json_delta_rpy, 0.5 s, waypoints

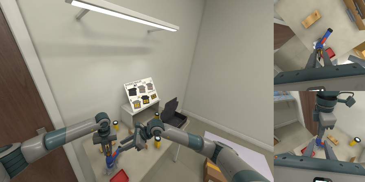R 553 -54 1032, 28 71 -64, 93 -37 0, 40. L 587 32 964, 0 0 -100, -4 -100 0, 24. Base. Camera 146 -28 1568, 88 -27 -39, -29 -96 0

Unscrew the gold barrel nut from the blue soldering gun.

{"right": {"position": {"x": -0.4, "y": 0.1, "z": 0.2}}, "left": {"position": {"x": -0.9, "y": 0.1, "z": 1.2}, "rotation": {"roll": 0.0, "pitch": -0.1, "yaw": 68.3}, "grip": 0.11}}
